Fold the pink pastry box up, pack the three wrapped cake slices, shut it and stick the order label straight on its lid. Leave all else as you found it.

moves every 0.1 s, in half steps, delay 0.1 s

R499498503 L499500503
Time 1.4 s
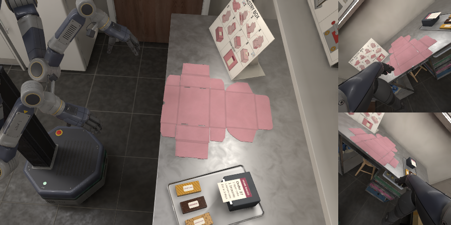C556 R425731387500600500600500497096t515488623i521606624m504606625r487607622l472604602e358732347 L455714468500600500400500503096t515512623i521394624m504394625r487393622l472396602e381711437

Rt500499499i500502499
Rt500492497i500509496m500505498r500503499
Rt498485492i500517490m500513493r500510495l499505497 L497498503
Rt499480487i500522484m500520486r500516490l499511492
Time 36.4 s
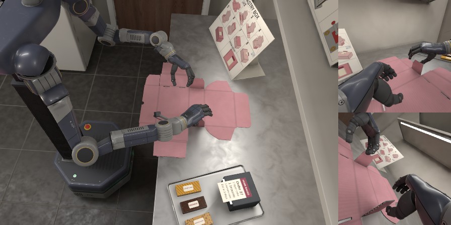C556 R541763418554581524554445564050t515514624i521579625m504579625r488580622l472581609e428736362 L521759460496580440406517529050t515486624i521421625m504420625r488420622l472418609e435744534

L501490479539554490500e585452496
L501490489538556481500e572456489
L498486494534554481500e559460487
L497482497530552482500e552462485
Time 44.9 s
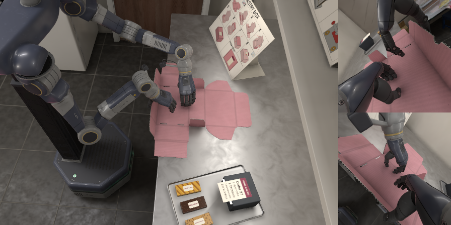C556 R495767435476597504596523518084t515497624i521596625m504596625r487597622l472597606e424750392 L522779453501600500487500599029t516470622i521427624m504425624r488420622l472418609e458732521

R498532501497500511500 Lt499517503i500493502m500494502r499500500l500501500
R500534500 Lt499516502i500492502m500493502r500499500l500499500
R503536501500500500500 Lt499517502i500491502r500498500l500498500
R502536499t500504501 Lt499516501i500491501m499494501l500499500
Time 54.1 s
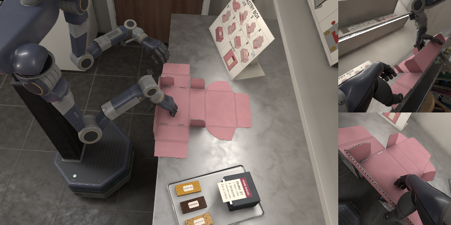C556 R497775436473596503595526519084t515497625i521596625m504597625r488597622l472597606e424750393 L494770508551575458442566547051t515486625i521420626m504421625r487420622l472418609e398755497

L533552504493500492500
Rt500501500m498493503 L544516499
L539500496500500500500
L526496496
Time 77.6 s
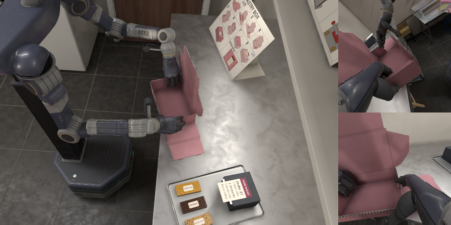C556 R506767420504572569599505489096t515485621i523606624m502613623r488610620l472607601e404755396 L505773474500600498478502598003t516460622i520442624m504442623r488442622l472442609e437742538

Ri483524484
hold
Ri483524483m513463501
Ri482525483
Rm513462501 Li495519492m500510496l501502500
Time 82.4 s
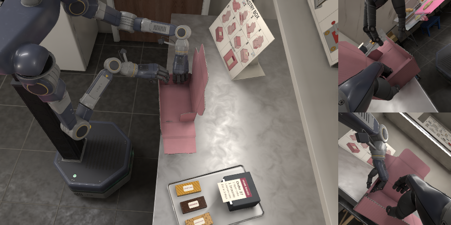C556 R495752466550586504586450507050t515514624i521580625m504580625r488580621l473582609e410755400 L515773481500600498509502600004t516462623i522442625m504444623r487446621l472444609e452731537

R492540568 Lt495489496m501506497r501502499
R497550528
R497544505501500502500 L497504499
R497532499 Lt496489496m500506497r500501500
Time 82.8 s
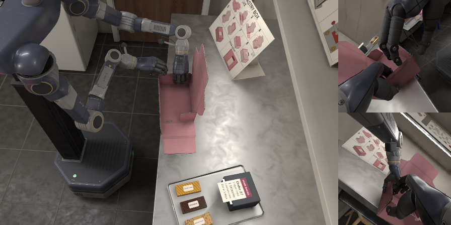C556 R494760481552585503585448505050t515514624i521580625m504580625r488580621l473582609e421752405 L515773481500600498509502600004t516462623i521442625m505444623r488445621l472444609e452731537

R497526499 L498506501i500507497
R496528499 L498510501
R497536499m500498501 L498512501
R501540497m501496502 L498512501
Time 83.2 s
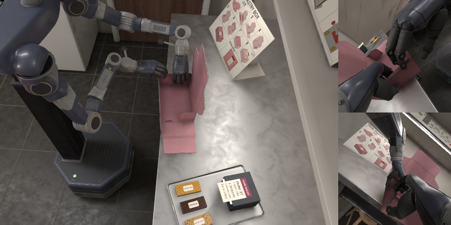C556 R493765481554584504584446505052t515514624i521580625m504583624r488580621l473582609e419753404 L515774481501600498509502600004t515462623i521442624m504444623r488445621l472444609e452731537

R503538497m501493503
R505536496m501491503
Ri500499500m501489503
Rm501488503
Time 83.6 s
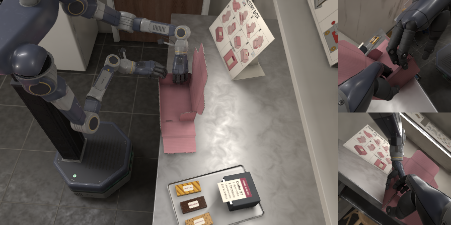C556 R492766481556582504582443505054t515514624i521580625m503586623r488580621l473582609e418753404 L515774481501600498509502600004t515462623i521442624m504444623r488445621l472444609e452731537

Rm501487503
Rm501486503
R505534496m501485503
R506528498m501484502 L499506498
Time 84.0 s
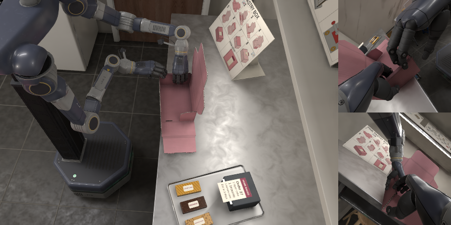C556 R492765481557582504582443505053t515514624i521580625m503585625r488580621l473582609e418753404 L515774481501600498509502600004t514462623i522442624m504444623r488445621l472444609e452731537

R506518498 L499502498t498490496i499507498r500502499
R506512498m501484500
R504508501 L498502501501502502500
R501510510499506511500 L499502504501508502500
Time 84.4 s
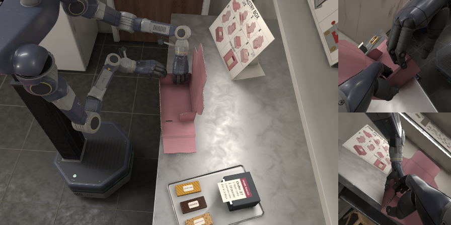C556 R493764481555583503583445505050t515514624i521579625m504579627r488580621l473582609e420753404 L515774481500600498509502600005t515463623i521442625m504444623r487446621l472444609e452731537

R500512519501514508500m501489498 L498502507500514500500
R499514523500516506500m501491497 L499502511500516500500
R499514521500516506500 L499502511500516500500
R497514511m501492497 L500502506500510500500
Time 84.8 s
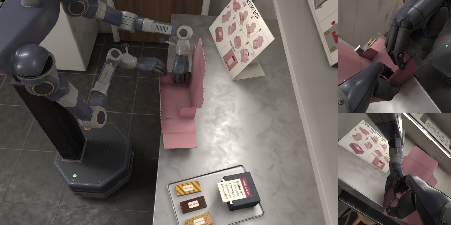C556 R494764485554584499584446497049t515514624i521579625m504577627r488580621l473582609e426750410 L515774482500600498518502598005t515463623i521441625m504445622r487447620l472444609e454730537

Rm500493498 L499502503500504500500t497488496i500509497l500501500
hold
R497510497m499494498
Lt497484494i500511496
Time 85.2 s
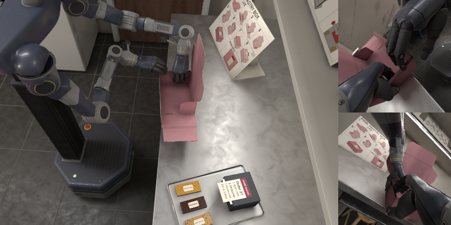C556 R494764486554584497584446494049t515514624i521579625m505577626r488580621l473582609e428749413 L515774483499600498522502598005t516463623i521441625m504445622r488447620l472444609e455729536

R496510493 L498502501502496499500t498476490i499515494m500507496r500502500
R496508489m500494499 L499502498502490499500t498475489i499516494m500508496
R498508486 L499502498500486500500l501501500e492504509
R498510488m500494499 L499502498500486500500r501502499
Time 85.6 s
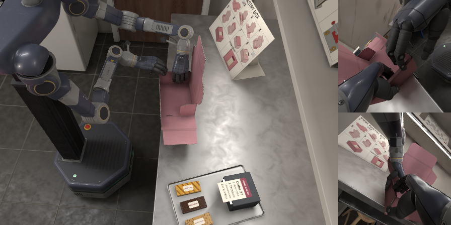C556 R494764485553585497584447494050t515514624i521579625m504578625r488580621l473582609e427750412 L515774482500600498517502599004t515462623i521442625m504445622r487448621l472445609e453730537

R498510488499502504500 L499502498502486499500m501509495
R498510486m500494500 L499502498502486499500
R498510486 L499502498500486500500
R496502487499498504500m500494500 L499502498500486500500
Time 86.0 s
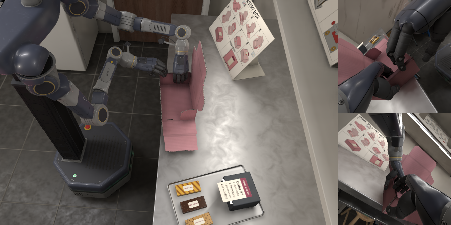C556 R494764483553585497584447493050t515514624i521579625m504579625r488580621l473582609e426750411 L515774482500600498508502600004t515462623i521442625m504444623r488446621l473446609e452731538

R490466482501490504500 L499502498t500477490r500505498
R485430473506480504500
R480444450508470506500m500504500 L499502498500498500500
R475478428510462505500m500506500 Lr501506497
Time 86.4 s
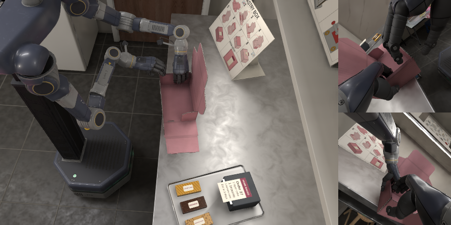C556 R492757480551586502586449499047t515514624i521579625m504573625r488580621l473582609e422752406 L515774481500600498502502600004t514462623i521442625m505444623r487445622l473446609e450732538

R472490421512460505500
R477490428511466503500 L497502499500502500500
R481492435509470501500
R482496438507472502500 L499502498500502500500
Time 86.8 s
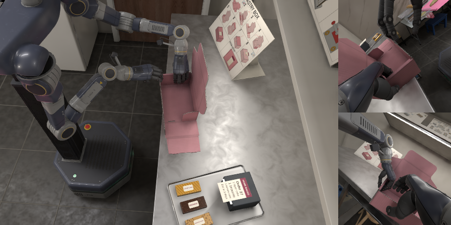C556 R487754465544587523586452520050t515514624i521579625m504579625r488580621l473582609e389756400 L515774481500600499502501600004t514462623i521442625m505444623r487446621l473446609e450732538

R483496440507472502500 L499500498500504500500
R482496438507470502500 L499500498500504500500
R480496439509468501500 L499500498499504498500
R480496439509468503500 L497500499499504498500
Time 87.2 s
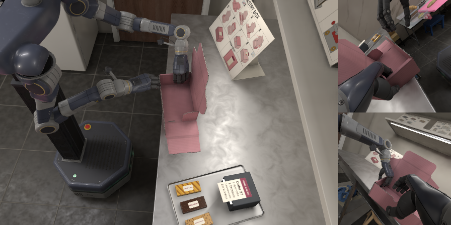C556 R483753451536586536581452535050t515514624i521579625m504579625r488580621l473582609e376753405 L515774481499600499504501600004t515462623i521442625m505444623r487446621l473446609e451732538

R481498435508470504500 L497500499500504500500
R487510414507474502500 L497500499500506500500
R495522392505480503500 L497500499500508500500
R503532386503488503500 L499500498500508500500
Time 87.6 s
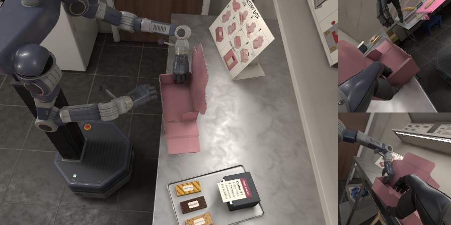C556 R479753436526584547572451548050t515514624i521579625m504579625r488580621l473582609e379754408 L516774481500600499508501600004t515462623i521442625m505444623r487447621l473446609e452731538

R507534397 L499500498500508500500
R504522440
R500506481
hold
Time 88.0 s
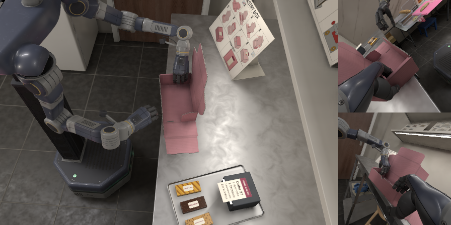C556 R480759415522584550570450551050t515514624i521579625m504579625r488580621l473582609e389756408 L516774481499600499513501599004t515462623i521442625m505445623r488448620l473446609e453730537

R499500503500500500500
hold
R498500501
Lt500484494i500511496m500507496r501503499
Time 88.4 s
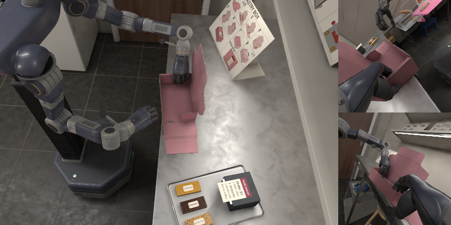C556 R480759415522584550570451551050t515514624i521579625m504579625r488580621l473582609e389756407 L516774481499600499513501599004t515462623i521442625m505445623r488447620l473446609e453730537

L498498501t500495499i500503499m500502499r500501500
L498494501t500501500i500499500m500499500r500499500l500499500
L498492501t500502500i500498500m500498500r500498500l500497500
L497482499499496498500t499503500i500497500m500497500r500496500l500496500
L495442497499482498500t499505500i500496500m500495500r500494500l500494500
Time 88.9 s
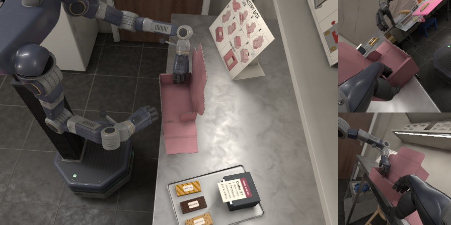C556 R480759415522584550570451551050t515514624i521579625m504579625r488580621l473582609e389756407 L516773481500600499513501599008t516464623i521440625m504443623r488446621l473444609e453730537

L494410489500470500500t499515501i500487500m500486502r500482500l500485501
L500420462503464501500t500519501i500483500m500483502r500478501l499480501e510486505
R503500497500498500500 L508454434504462501500m500484502l500484500
R522504491500492500500 L512502425506470500500r500490500l500489499
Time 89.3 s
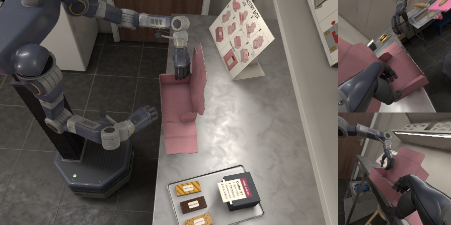C556 R480759416522584550570451552050t515514624i521579625m504579625r488580621l473582609e389756407 L516757475500600500490500599039t515480625i521425625m504427625r488426622l472426610e453729540

R541506485500486500500 L512544433506478500500l500494499
R547508483500484500500 L507578462504488501500i500499500
R546510485499486498500 L501592489t500501500m500499500
R542516495499490498500 L497574503
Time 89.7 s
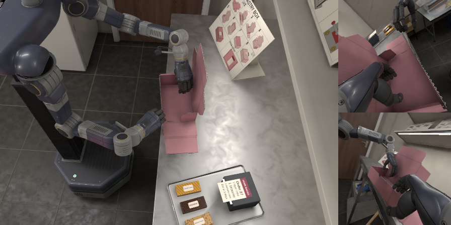C556 R489761412517584552565451558050t515514624i521579625m504579625r488580621l473582609e400756402 L518769464499600504476496597049t515485625i521421625m504421625r488420621l472418609e455731533

R536520501 L495548504
R519512500 L496536501e493506498
R504504499 L496532499e497502499
L497524503
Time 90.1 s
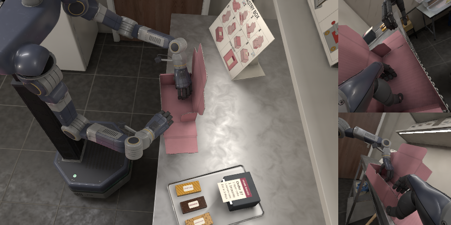C556 R495764412515584553562450560050t515514624i521579625m504579625r488580621l473582609e408755399 L518778464500600503476497597049t515486625i521422625m504422625r488420621l472418609e452734531

hold
Li500497501m500498501
hold
Li500496501m499497501
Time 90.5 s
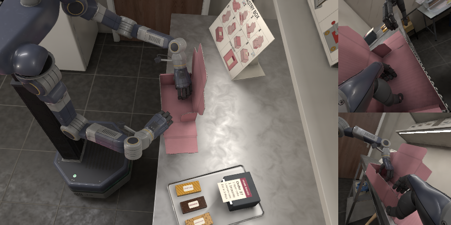C556 R495764412516584553563450560050t515514624i521579625m504579625r488580621l473582609e408755399 L518779464500600501476499597048t515486625i521423625m504422625r488420621l472418609e451734532

hold
R502498499 Li500495501m499496501
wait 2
R504500501 Li500494502m500496502
R523500501
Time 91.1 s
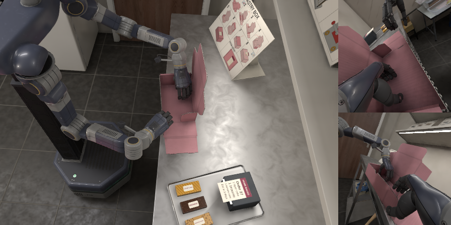C556 R496764412516584553563450560050t515514624i521579625m504579625r488580621l473582609e408755399 L518779464500600501476499597048t515485624i521422625m504422625r488420621l472418609e451734532

R543500503 Lm500495502
R552500504 Li499494501
R552500504
R550500511 Li499493500
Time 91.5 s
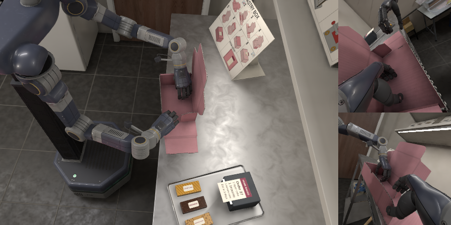C556 R503764413515584553563450560050t515514624i521579625m504579625r488580621l473582609e414754397 L518778464500600500476500597049t515486624i521422626m504421626r488420621l472418609e451734532

R548500520
R541500531t499501500
R533500538 Li499492500m500496501
R525500545t499502500 Lm500495501
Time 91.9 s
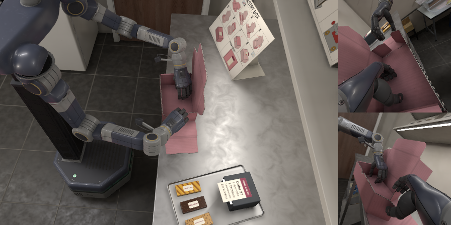C556 R513764417515584553563451560051t516513624i521579625m504579625r488580621l473582609e421752396 L518778464500600501476500597049t515486625i521422625m504421625r488420621l472418609e451735532

R516500550
R504500551t499503500
R493500551 Li499492501
R482500548
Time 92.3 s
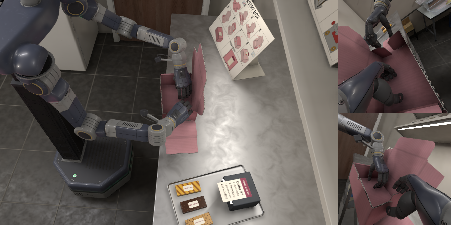C556 R517764429516584552563451560051t514513624i521579625m504579625r488580621l473582609e421752398 L518779464500600501476499597050t515486625i521421625m504421625r488420621l472418609e451735532

R472500545t500503500
R464500537 Li499491501
R462500527t501502500
R475500514t502501500
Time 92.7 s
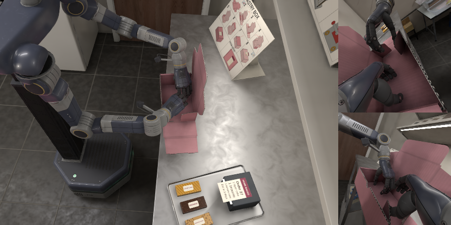C556 R511764437516584552563451560049t513515624i521579625m504579625r488580621l473582609e416754400 L518778464500600501476500597050t515486625i521421625m504420625r488420621l472418609e451735532

R496500501t503500500
R522502484
R543502465t503499500 Li499491500
R542500449t502498500 Lm500497501
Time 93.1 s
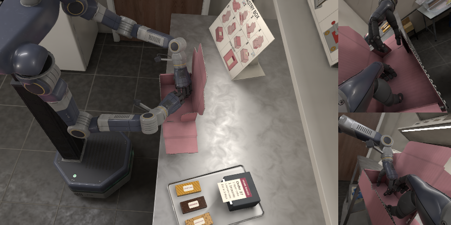C556 R510764438516584552562450560048t515517624i521579625m504579625r488580621l473582609e415754400 L518778464500600500476500597050t515486625i521421626m504420625r488420621l472418609e451735532

R531500440t501498500
R513500435t499498500
R499500437
R496502461
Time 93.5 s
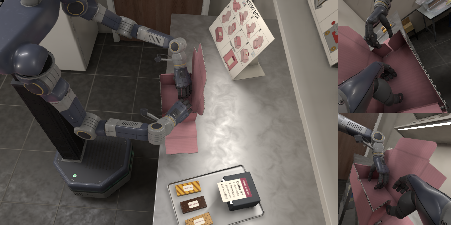C556 R516764426516584553562450560049t516515624i521579625m504579625r488580621l473582609e422752397 L518779464500600501476500597050t515486625i521421625m504420625r488420621l472418609e451735532

R500500487
hold
hold
hold
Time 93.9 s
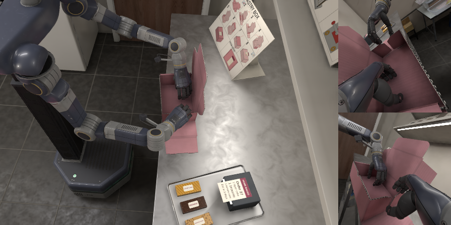C556 R516764421516584553562450560050t515514624i521579625m504579625r488580621l473582609e423751396 L518779464500600501476499597050t515486625i521421625m504420625r488420621l472418609e451735532

Lm500497502
R501502497
hold
Li499490501
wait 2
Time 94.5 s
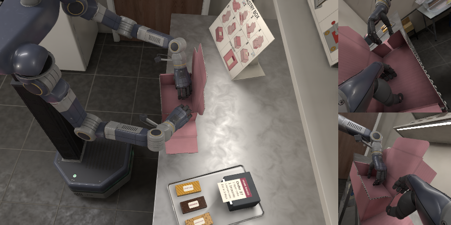C556 R516764420516584553563450560050t515514624i521579625m504579625r488580621l473582609e423751396 L518778464500600501476500597050t515486625i521421625m504421625r488420621l472418609e451735532

R507490462496506506500 Li499490500
R517480429488514514500 Lm500497501
R524484438480524521500
R526494464473532528500
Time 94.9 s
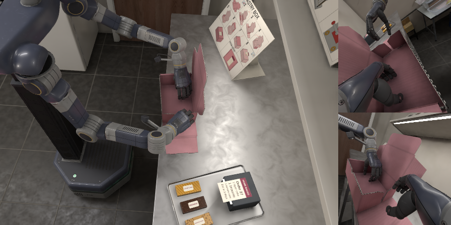C556 R518761411513588546570459558050t515514624i521579625m504579625r488580621l473582609e426750394 L518778464500600501476500597050t515486625i521421626m504420625r488420621l472418609e451735532

R528498476470534531500
R529498478470536531500
R529500478470536531500
R531500478470536531500
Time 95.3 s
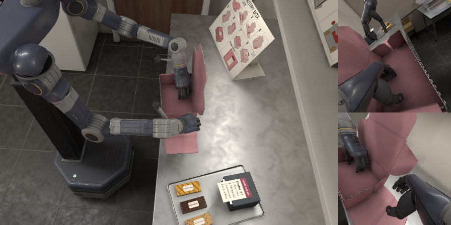C556 R524761404501597523590489542050t515514624i521579625m504579625r488580621l473582609e432747392 L518778464500600501476500597050t515486625i521420625m504420625r488420621l472418609e451735532

R531500478470536531500 Lm500498501
R531506478470534531500
R536530480474528525500
R537556486481522519500
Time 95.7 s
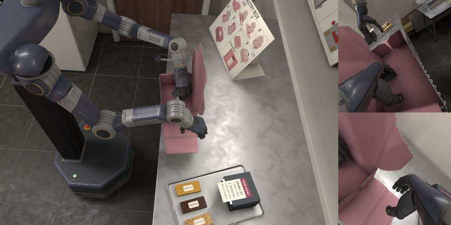C556 R531764398479598502597520514050t515514624i521579625m504579625r488580621l473582609e446738392 L518778464500600501476500597050t515486625i521420625m504420625r488420621l472418609e451735532

R529566493489512510500 L498520501i499491500
R520562498 L498516501
R508548499500500500500 L497512499
R498532501 L496510499
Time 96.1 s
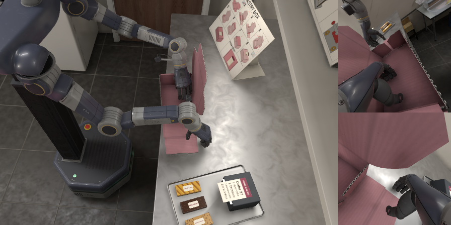C556 R536776397474597498596526507050t515514624i521579625m504579625r488580621l473582609e448735393 L518778464500600501476499597051t515486625i520419625m504420625r488420621l472418609e451735532

R487516500
R472510498 Li500495501
R465510496501504502500 L498510501505504503500i501497501
R465510495501506502500 L500510500503510501500i501498500m499499501
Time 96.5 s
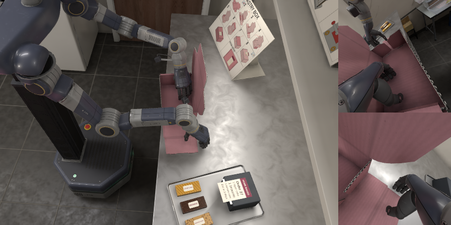C556 R533778397476597499597524507050t515514624i521579625m504579625r488580621l473582609e446738394 L518778464500600502476498597053t515486625i520416626m504420625r488420621l472418609e451734532

R465508495499506503500i500500501 L499512498503512501500i501499500
R463508495499508504500i500500501m500499501 L497510499504512501500i501500500
R463510495501510504500 L499510503504512501500i501500500
R463510495499510504500i500498500 L501510502504512501500i501501500
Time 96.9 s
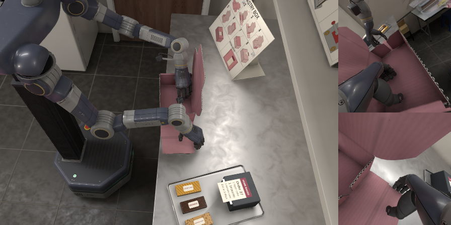C556 R526777396477597501597523500052t515514624i521581626m504581625r488580621l473582609e438743394 L518778464500600502486498599052t515486625i521417626m504421625r488420621l472418609e454733531

R463510495500508506500m500497500 L501510502504512501500i500502500
R465504496501508504500i500497500 L501510502504512501500i500503500
R472470497501502497500m500497500
R476434497503494489500 L501510504504502501500i499503500
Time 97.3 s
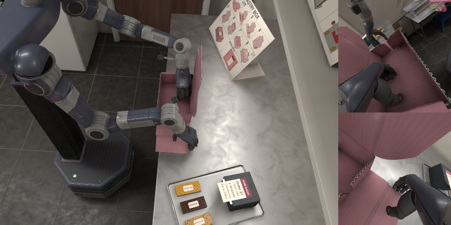C556 R520777396477597502597523495051t515514624i521580626m504581625r488580621l473582609e434746394 L519778464500600502494498600051t515486625i522418625m504421625r488420621l472418609e455732530

R462438500506484473500m500499500 L499512503i499504500
R442466502509476462500i500501500m500501500 L497514503
R431482501509474455500 L497516505i499504500
R431484501510474453500 L497518505i499505500m500496501
